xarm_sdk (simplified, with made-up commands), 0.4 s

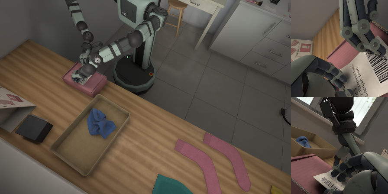R 564 44 848, 31 51 -80, 83 26 49, 24, tips 13 21 105, 20 56 105, 5 59 105, -8 34 54. L 657 66 827, 2 -3 -100, -42 91 -4, 14, tips 13 -27 104, 17 -53 105, 3 -54 105, -11 -54 102. Base. Camera 863 648 1664, -41 -20 -89, -62 78 11
right.set_servo_cartesian([564.3, 44.4, 847.9, 148.6, -20.0, 119.4])
right.set_gripper_position(250)
right.move_thumb(12.6, 21.4, 104.5)
right.move_index(20.4, 56.2, 105.4)
right.move_middle(4.9, 59.2, 104.8)
right.move_ring(-8.5, 34.0, 54.4)
left.set_servo_cartesian([657.1, 65.9, 827.4, -177.9, 0.5, -155.1])
left.set_gripper_position(147)
left.move_thumb(13.0, -26.8, 104.2)
left.move_index(17.2, -53.3, 105.1)
left.move_middle(3.1, -53.5, 105.0)
left.move_ring(-10.8, -54.4, 102.4)
base.move(0.0, 0.0, 0.0)

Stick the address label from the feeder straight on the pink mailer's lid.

right.set_servo_cartesian([561.1, 40.3, 844.2, 160.9, -15.7, 119.3])
right.set_gripper_position(370)
right.move_thumb(12.3, 14.9, 104.5)
right.move_index(19.9, 64.1, 105.4)
right.move_middle(4.9, 67.5, 104.9)
right.move_ring(-8.5, 34.0, 54.6)
left.set_servo_cartesian([657.0, 65.9, 820.7, -177.9, 0.3, -155.2])
left.set_gripper_position(156)
left.move_thumb(12.0, -25.8, 104.2)
left.move_index(17.2, -53.2, 105.1)
left.move_middle(3.5, -53.2, 105.0)
base.move(0.1, 0.0, 0.0)
